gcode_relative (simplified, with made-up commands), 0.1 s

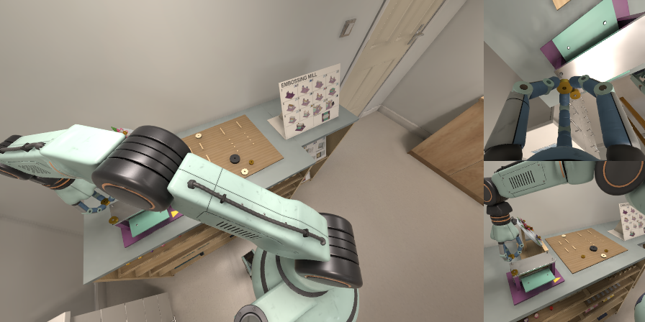R 431 495 161, -1 -1 -100, -86 -52 1, 19, tips 0 -17 146, 15 9 146, -16 9 146. Base. Camera 33 176 691, 50 -27 -82, -47 -88 0

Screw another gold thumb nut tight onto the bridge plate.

G91 G1 X-0.3 Y0.8 Z-7.3 A0.0 B0.0 C0.0 S3.9
